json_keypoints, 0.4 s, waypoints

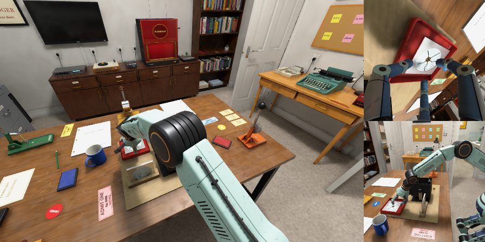R 697 171 831, 51 -1 -86, 86 -1 51, 56, tips 0 -35 146, 31 18 146, -31 18 146. Base. Camera 58 172 1431, 72 -35 -60, -43 -90 0
{"arm": {"points": [636.1, 171.7, 934.2, 664.2, 171.6, 811.6, 729.4, 170.6, 849.8], "thumb": [0.0, -35.2, 146.5], "index": [31.2, 18.0, 146.5], "middle": [-31.4, 17.9, 146.4]}, "base": [0.0, 0.0, 0.000]}

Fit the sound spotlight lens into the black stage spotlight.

{"arm": {"points": [634.4, 171.3, 941.9, 667.0, 172.0, 822.2, 721.3, 170.9, 853.5], "thumb": [0.0, -26.7, 146.5], "index": [23.7, 13.5, 146.4], "middle": [-23.9, 13.4, 146.4]}, "base": [-0.3, 0.0, 0.000]}
